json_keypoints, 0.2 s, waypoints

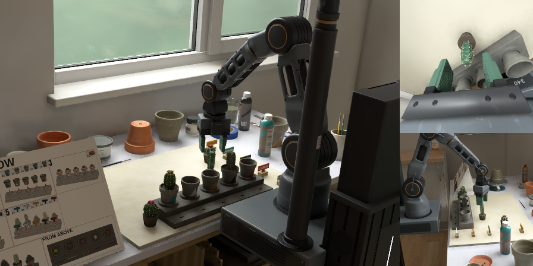R 433 5 130, -1 0 -100, -49 -87 0, 54. Base. Camera -858 1238 846, 69 -63 -35, -65 -75 7
{"arm": {"points": [434.1, 4.8, 249.9, 451.4, 37.0, 129.7, 415.4, -27.7, 130.0]}, "base": [0.0, 0.0, 0.000]}

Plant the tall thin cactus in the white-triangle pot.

{"arm": {"points": [434.1, 4.9, 228.8, 451.4, 37.0, 108.7, 415.4, -27.6, 109.0]}}
